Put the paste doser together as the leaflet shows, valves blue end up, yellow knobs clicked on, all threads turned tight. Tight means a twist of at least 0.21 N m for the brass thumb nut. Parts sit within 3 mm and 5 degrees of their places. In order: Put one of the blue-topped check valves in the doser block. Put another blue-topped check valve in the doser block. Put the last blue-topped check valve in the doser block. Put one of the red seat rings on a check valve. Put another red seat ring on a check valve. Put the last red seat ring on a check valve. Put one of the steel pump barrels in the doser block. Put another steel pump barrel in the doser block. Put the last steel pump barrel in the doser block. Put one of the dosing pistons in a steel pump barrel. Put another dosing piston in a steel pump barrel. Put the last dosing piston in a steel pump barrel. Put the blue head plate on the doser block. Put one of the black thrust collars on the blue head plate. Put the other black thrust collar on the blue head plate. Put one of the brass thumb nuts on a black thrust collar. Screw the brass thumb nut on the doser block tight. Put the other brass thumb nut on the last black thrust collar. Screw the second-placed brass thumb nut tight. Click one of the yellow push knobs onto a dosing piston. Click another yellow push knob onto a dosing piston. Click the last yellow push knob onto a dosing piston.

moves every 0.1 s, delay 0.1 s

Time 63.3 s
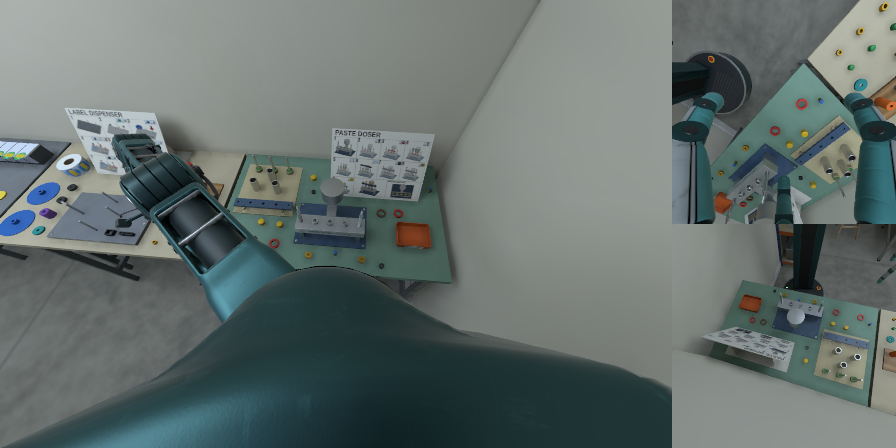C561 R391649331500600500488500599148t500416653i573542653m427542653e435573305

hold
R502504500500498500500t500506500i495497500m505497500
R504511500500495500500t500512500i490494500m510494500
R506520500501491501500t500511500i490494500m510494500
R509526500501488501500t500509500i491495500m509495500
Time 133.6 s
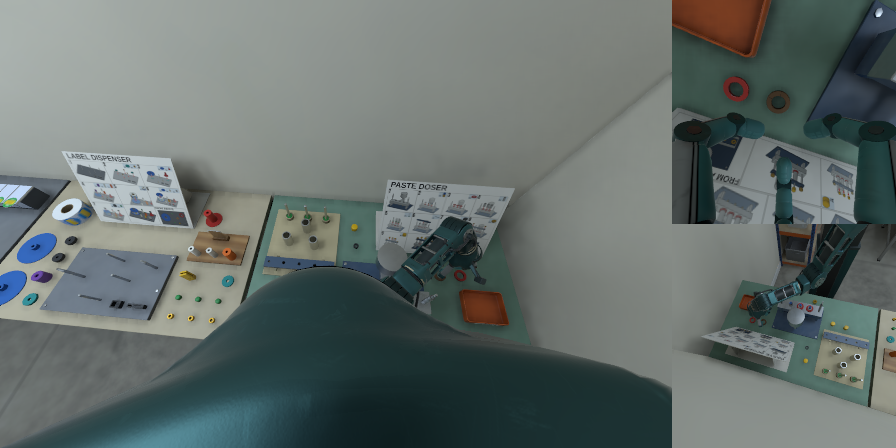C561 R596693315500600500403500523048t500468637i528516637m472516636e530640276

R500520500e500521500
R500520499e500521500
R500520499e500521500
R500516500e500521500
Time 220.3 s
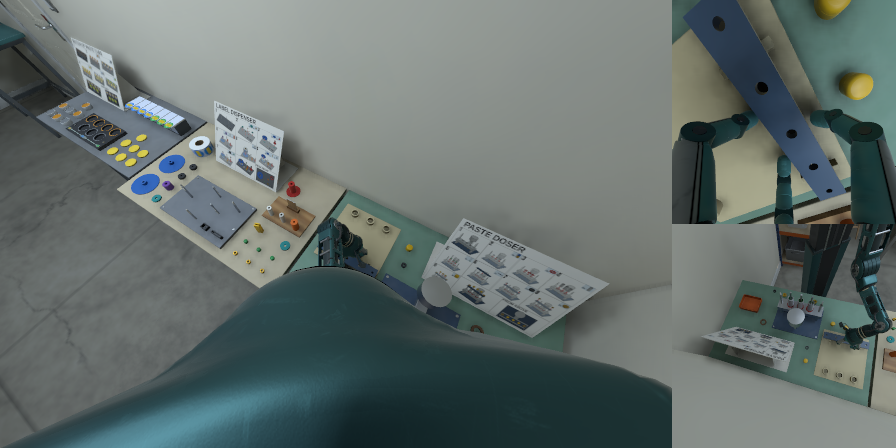C561 R512723336500600500400500504070t500457652i538522652m463522652e496646274

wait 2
Rt500504500i496498500m504498500
hold
Rt500504500i496498500m504498500
Rt500504500i496498500m504498500
Rt500504500i496498500m504498500
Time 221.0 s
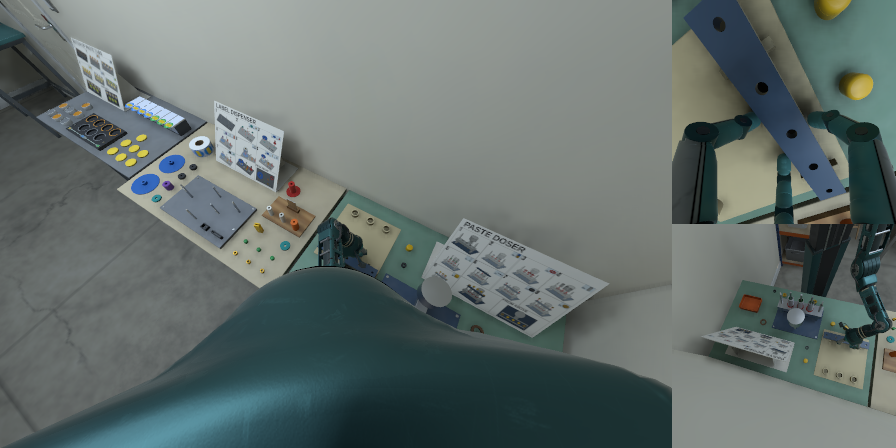C561 R512723336500600500400500504062t500461652i534520652m466520652e496646273

Rt500504500i499500500m504498500
Rt500504500m501500500
Rt500505500m499500500
Rt500505500
Rt500505500
Rt500506500
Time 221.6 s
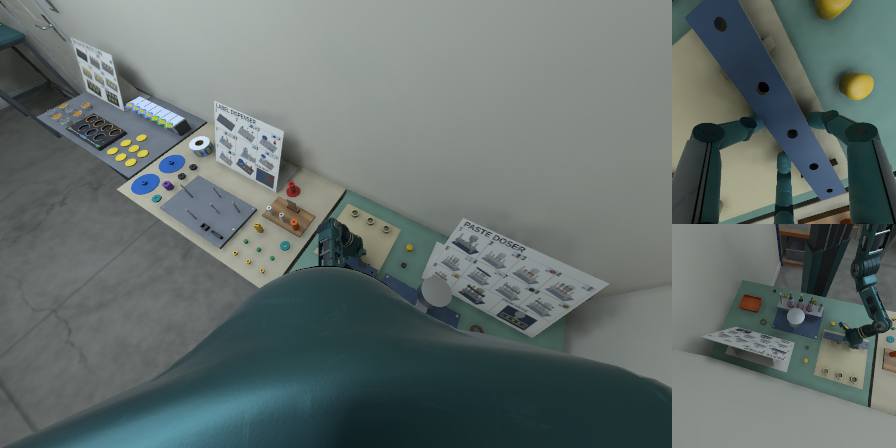C561 R512723336500600500400500504056t500467653i534520653m468518653e496646273

Rt500502499i498499499m502499499
Rt500504498i493496498m506496498
Rt500507497i488493497m510494497
R500497500t500509497i487493496m510494497
R500490500t500509497i486492496
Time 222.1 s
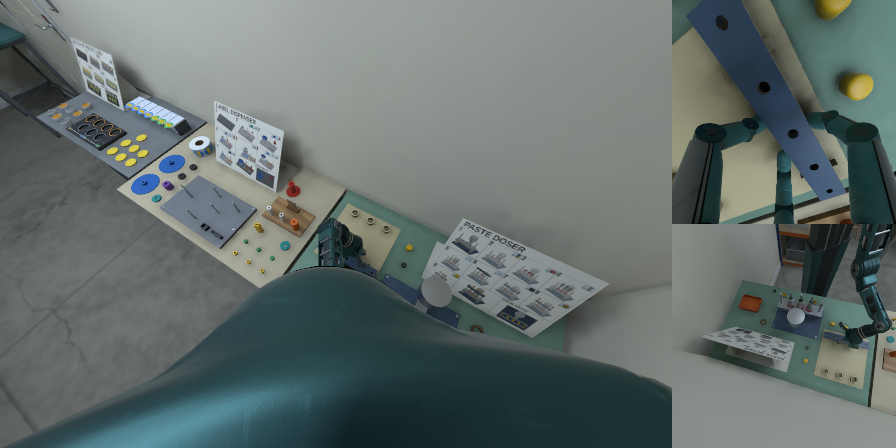C561 R512723336500600500400500504051t500470652i534519652m473516651e496646273

R501481498499499500500i487493497m507496498
R502472494m506497498
R506464487500499500500t500506498
R510460478
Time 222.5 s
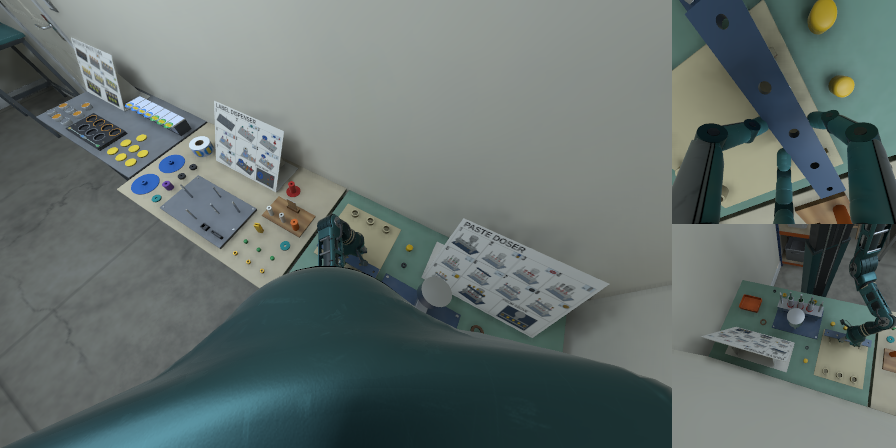C561 R513714334500600499400500503048t500472651i534520653m474515651e497647270

R514459473m505498498
R517461471m505499499
R519463471m505499499
R521465471m506499499
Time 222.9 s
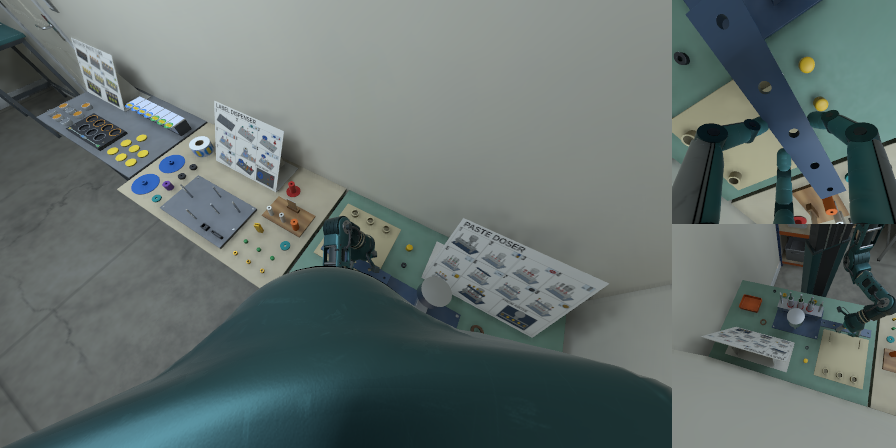C561 R519697322500600500400500502048t500472651i534520653m474515651e498649259

R524467471m506499499
R526468470i487492496m506500499
R527470469i487492496m506500498
R529472469i487491496m506500498
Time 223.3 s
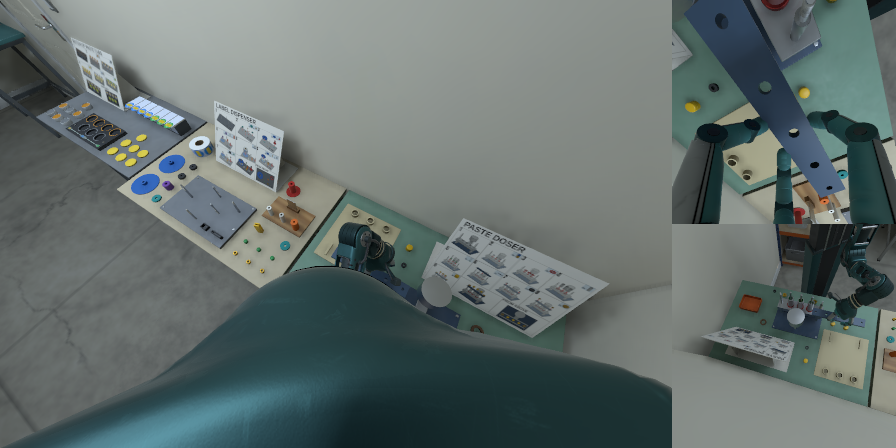C561 R530682308500600500400500502048t500472651i534520653m475515651e498650250

R531474469i487491496m506500498
R532476470i487491496m506501499
R534479469500499499500i487491496m506501499
R535481468t501505499i487491496m506501499
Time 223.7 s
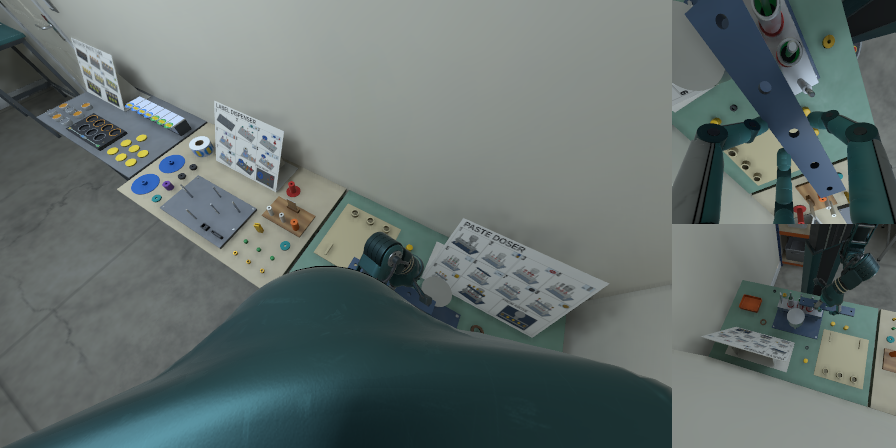C561 R544671294500600500400500502048t500472651i534520653m475515651e498650248

R534484466t501505499i487491496m506501498
R534487465t501505499i487491496m506501498
R531494465i487491495m506502498
R526502466499501499500i487491496m506502499
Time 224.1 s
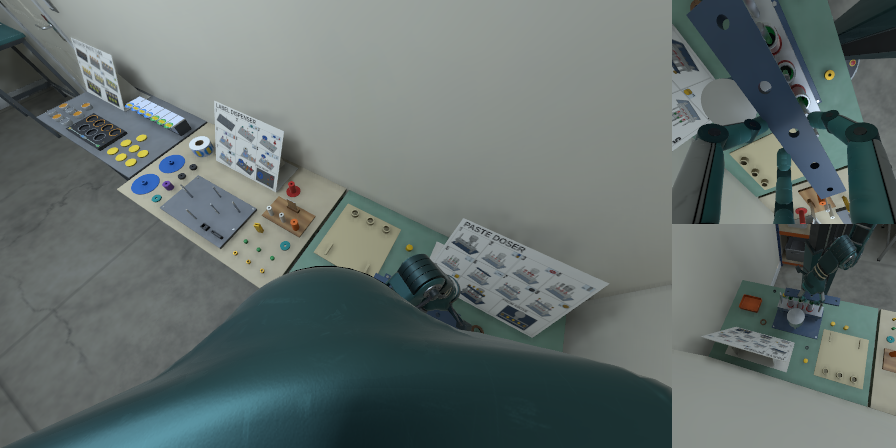C561 R559665279500600501400500501048t500472652i534520653m475515651e500650249

R518508474t501505498i487491496m506502499
R509512485499501500500t501505498i487491496m506502499
R503511494i487491496m507502499
R500505499500501499500i487491496m507503499
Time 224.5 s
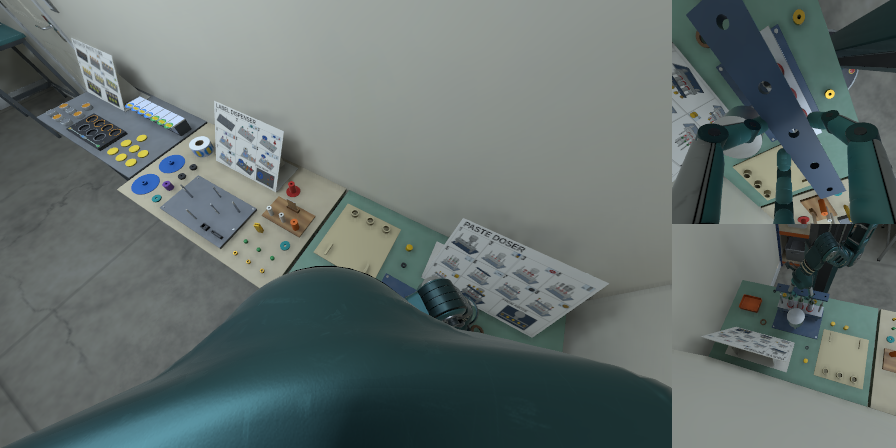C561 R565669269500600500400500503048t500472652i534520653m474515651e499650248

Ri487491496m507503499
Ri487491496m507503499
Ri487491496m507503499
Ri487491496m507503499
Ri487491496m507503498
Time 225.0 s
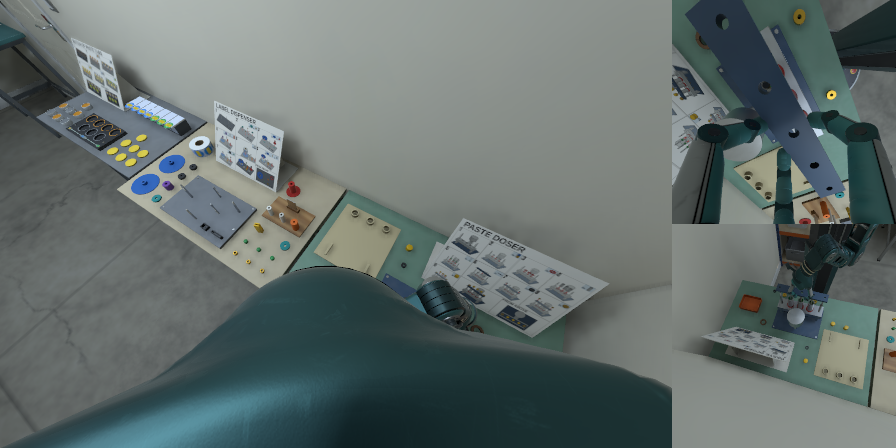C561 R565670269501600500400501503048t500472652i534520653m474515651e498650247

Ri487490496m507503498
Ri487490496m507503499
Ri487490496m506503499
Ri487490496m506503499
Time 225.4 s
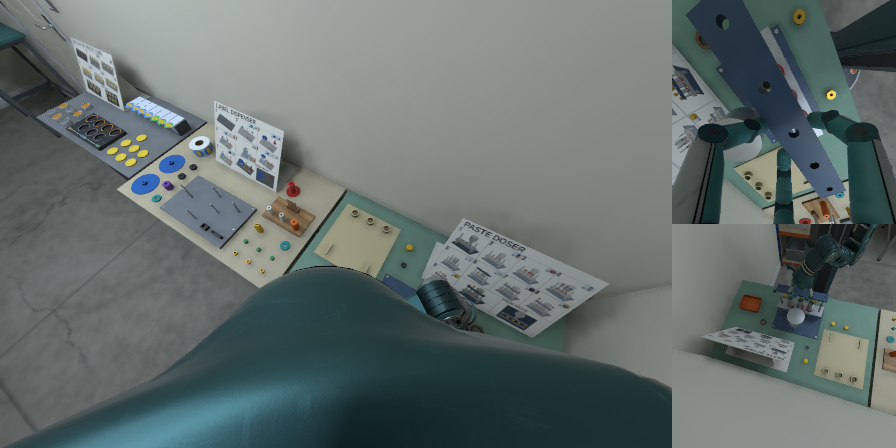C561 R565670269501600500400501503048t500472652i534520653m474515651e498650247

R501500500500500501500i487490496m507503499
R502501501500500502500i487490496m507503499
R502503501501499502500i487490496m507503499
R501506501i487490495m507503498
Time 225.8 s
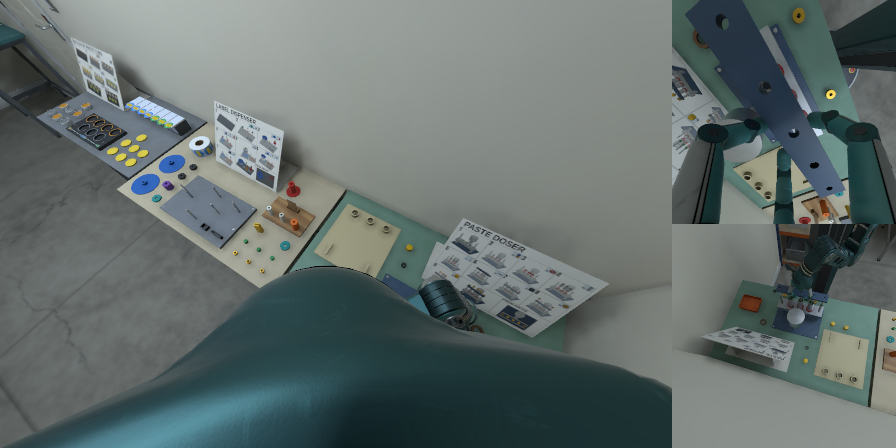C561 R566671269499600500400499503048t500472652i534520653m474515651e499650247

R500508500i487490495m507503498
R499510500i487490496m507503499
R499510500i487490496m506503499
R499510499i487490496m506503499
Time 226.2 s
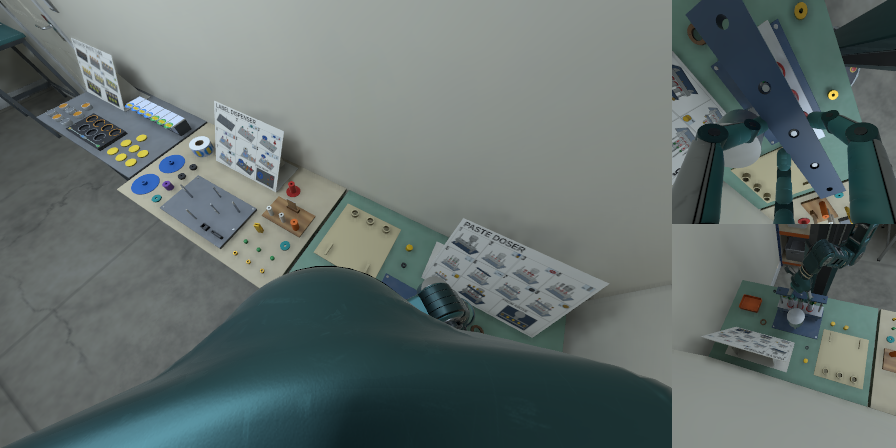C561 R566675269498600501400498503048t500472652i534520652m474515651e497650247

R500509499i487490496m507503499
R500508500i487490496m507503499
R500509500i487490496m507503499
R500510500i487490496m507503499
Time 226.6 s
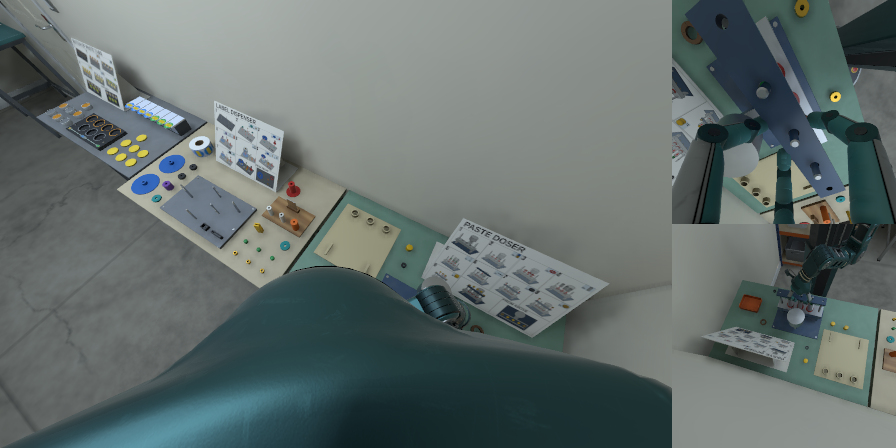C561 R566679269498600501400498502048t500472652i534520652m474515651e495650246

R500510500i487490496m507503499
R500509500i487490496m506503498
R499508500i488490496m506503498
R500507500i488490496m506503499
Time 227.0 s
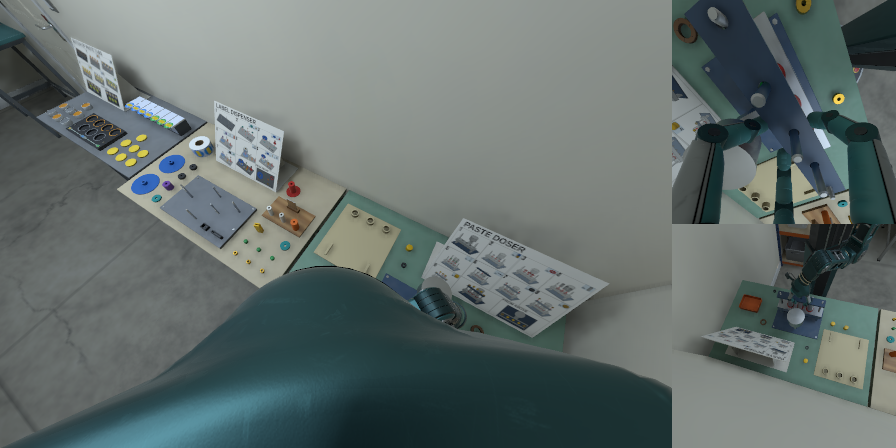C561 R566684269498600501400498503048t500472652i534520652m474515651e493650245

R500504500i488489496m506503499
Ri488489496m506503499
Ri488489496m507503499
Ri488489496m506503499
Ri488489496m506503499
Ri488489496m506503499
Ri488489496m506503499
Ri488489496m506503499
Ri488489496m506503499
R500501500t500502499i494494498m503501499
R500501500499500499500t500501500i499500500m501500500
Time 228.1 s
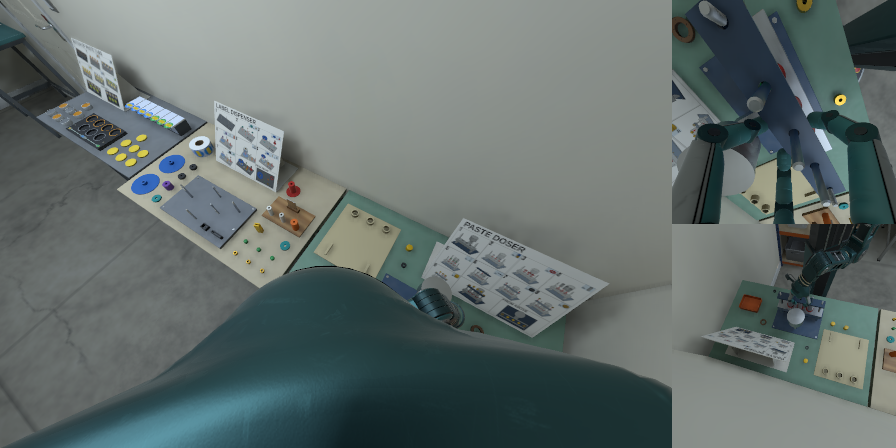C561 R566686269498600501400498503048t500472652i534520652m474515651e492650244

R499497500499500498500t500499500i501500500m499501500
R499490500499500499500t500498500i501501500m498501500
R501481500t500497500i501501500m497501500
R502471500500501500500t500497500i502501500m497502500
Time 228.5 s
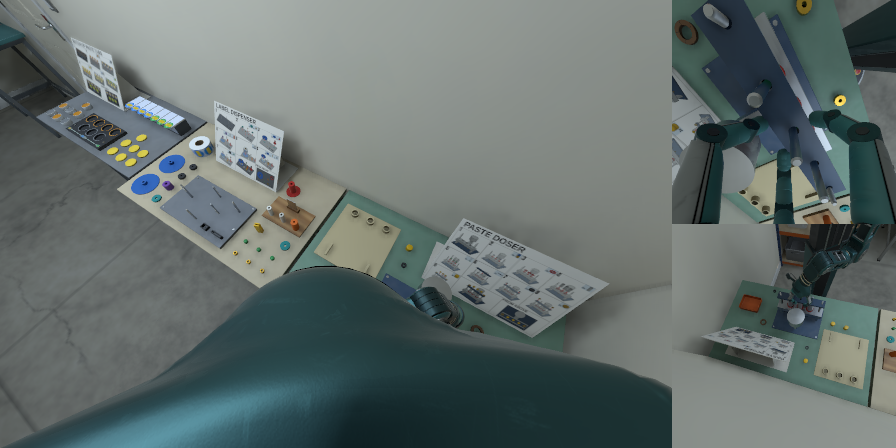C561 R566685269500600500400500503051t500470652i536521653m474515651e492650244

R504463504500500500500t500490501i505503500m493504501
R509457511500498500500i503502500m493504501
R512462522500496501500t500493500i501500500
R513475536500494501500i498499500
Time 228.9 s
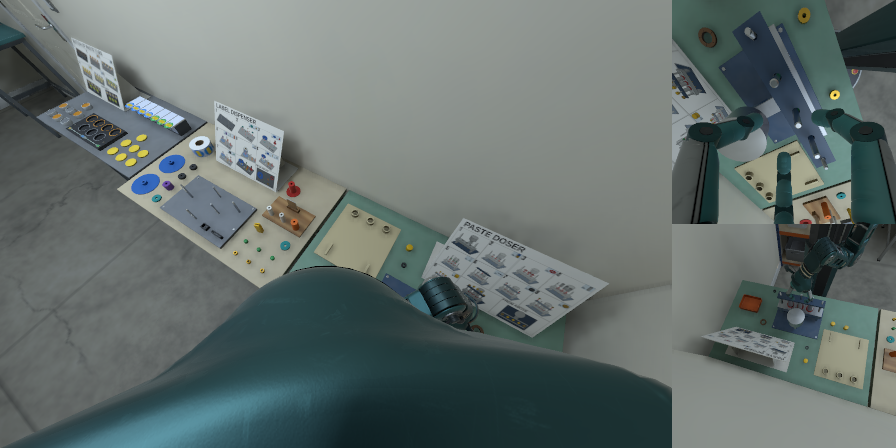C561 R567671271501600500400501502062t500463652i539523653m468518652e502650249

R511491545499492501500i497498500
R507505549500492500500i497498500m499501500
R504514548501493500500
R501521546501494500500
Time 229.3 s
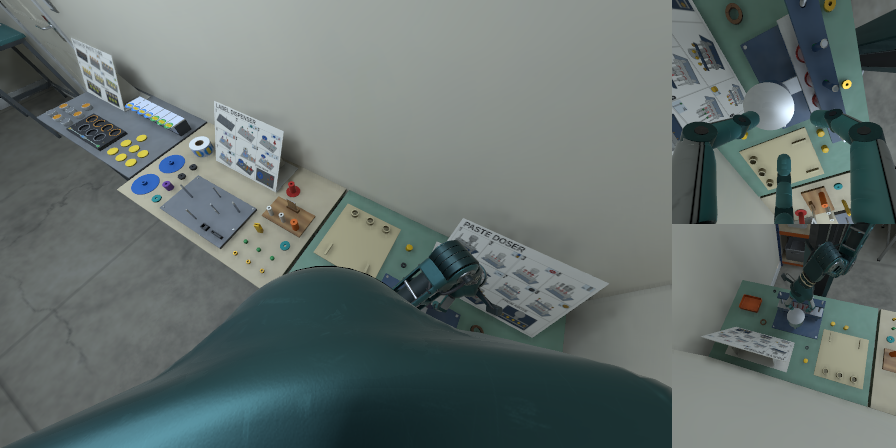C561 R572663290500600499400500491067t500459652i537522653m465520652e513647259

R500526543501495500500
R500531541501496500500
R499535538501497499500
R498538535501498499500
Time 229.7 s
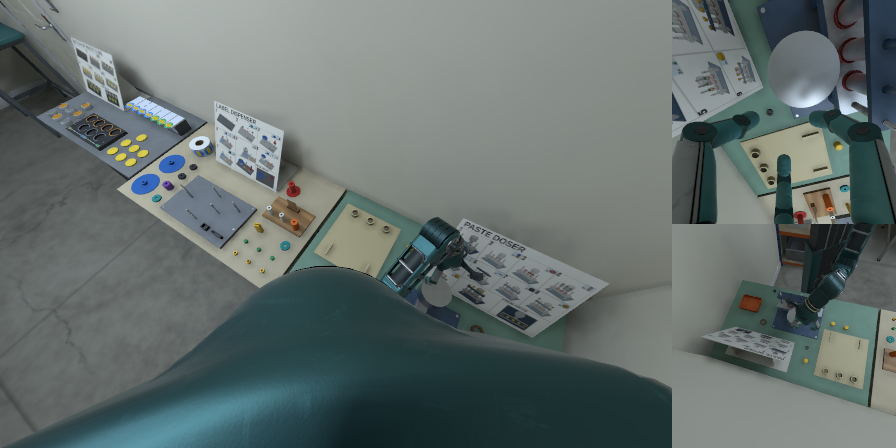C561 R573674309499600499401499483067t500459652i536521653m464521652e515646265

R497541530
R497545524501501500500
R497548518501503500500
R497550511501504499500
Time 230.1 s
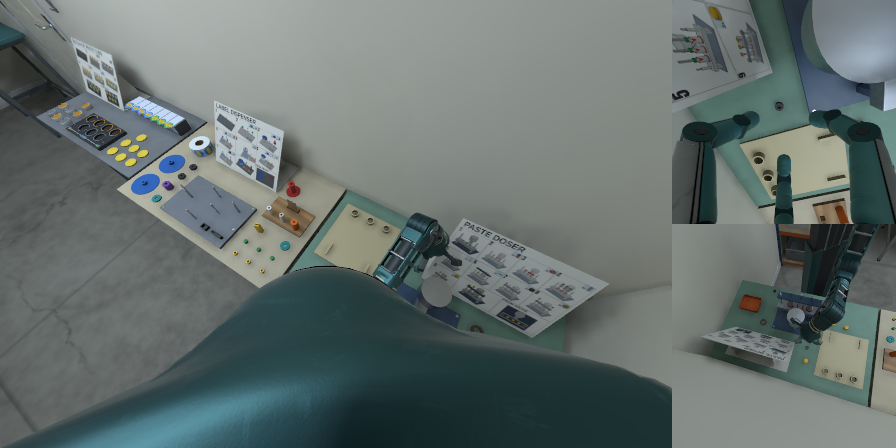C561 R572692323499600498402499482067t500459652i536521653m464521652e515645269

R497549505501505499500
R498545501501505499500
R499537499501504500500
R499527499501502500500
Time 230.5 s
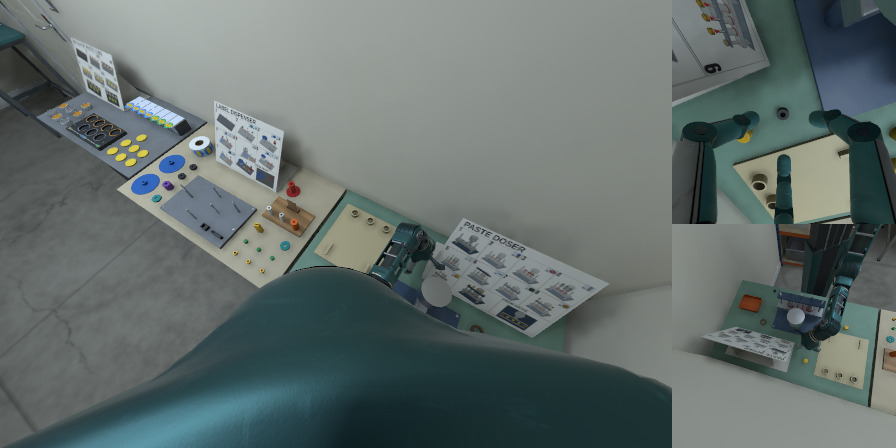C561 R571713326500600498401500489067t500459652i536521653m464521652e516644272

R500516499
hold
hold
R500500499
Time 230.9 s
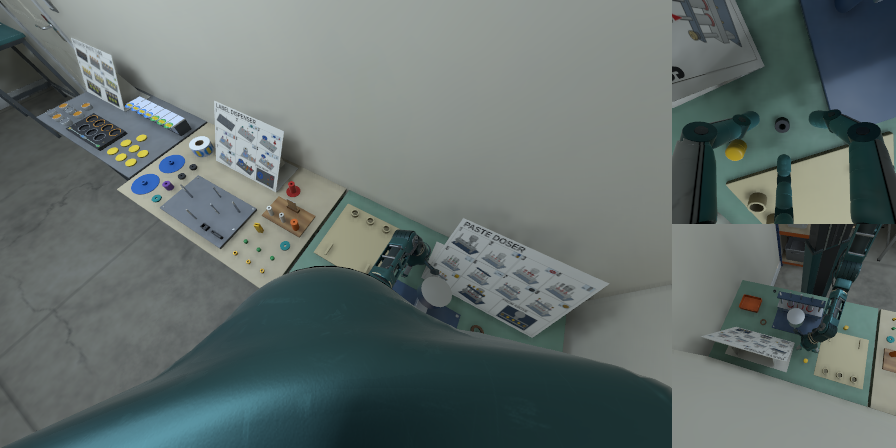C561 R571721326500600499400500490067t500459652i536521653m464521652e517643274

R500500499500501500500
R500500500
hold
hold
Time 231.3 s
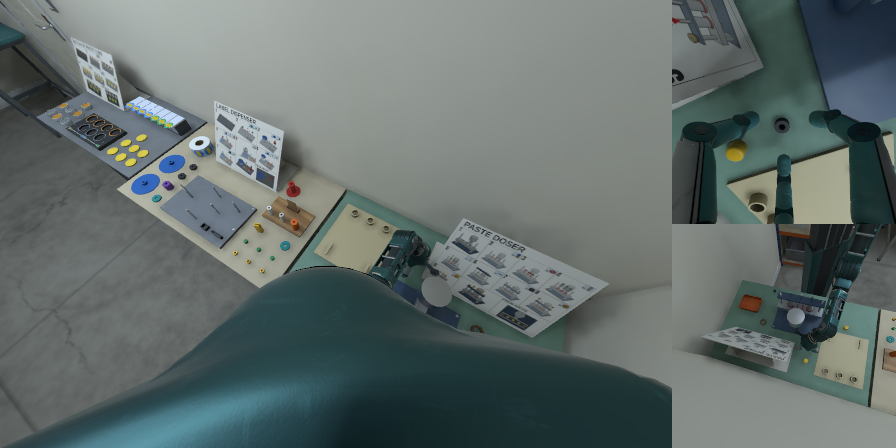C561 R571721326500600499400500491067t500459652i536521653m464521652e517643274

R499502502t500502500i497498500m502499500
R499503504501500499500t500508500i492496500m507496500
R499503504t500511500i489494500m510494500
R499504501t500512500i489494500m510494500
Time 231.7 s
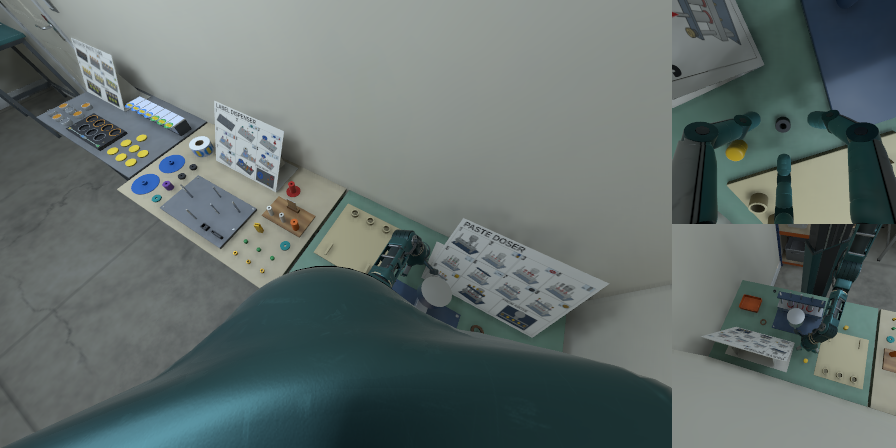C561 R571721327500600500400500491064t500460652i535520653m465520652e517643274

R500504500t500510500i494496500m510494500
R500504500t500503499i495497498m504498499
R500504500t500501500i498499500m501500500
R500504500i499499500m501500500
